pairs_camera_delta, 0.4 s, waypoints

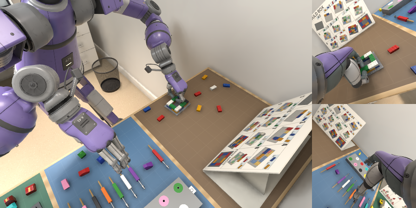R -124 116 478, 4 66 75, 85 37 -37, 96, tips 15 -12 123, 21 106 124, 4 106 125, -13 107 122. L 91 -20 870, 3 67 74, -71 -51 48, 4, tips 17 -32 107, 19 -59 108, 7 -45 63, -10 -42 56. Base. Camera 655, -4 -66 -75

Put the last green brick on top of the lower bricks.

R: position x=+0 y=+0 z=+0 | L: position x=+0 y=+0 z=+0 grip=+3 thumb thumb_x=+1 thumb_y=+3 thumb_z=+1 index index_x=+0 index_y=-2 index_z=+0 ring ring_x=+0 ring_y=+0 ring_z=+0 | base forward=+0 left=+0 turn_left=+0.0
